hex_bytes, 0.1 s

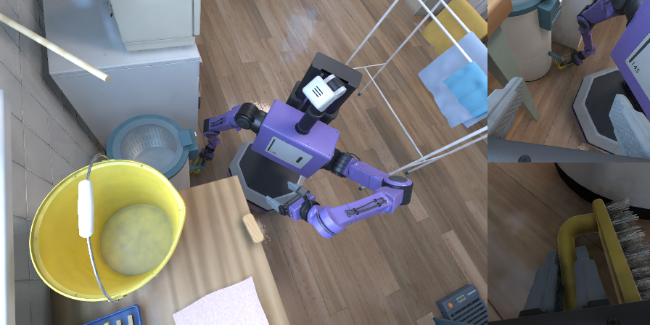R -8 1623 676, -36 62 -70, -93 -16 34, 18. L 283 807 254, -44 67 59, 82 3 57, 94. Camera 1663, 17 90 40, 98 -18 0

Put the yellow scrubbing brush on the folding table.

80F799755800800800FFF800800800800800800000
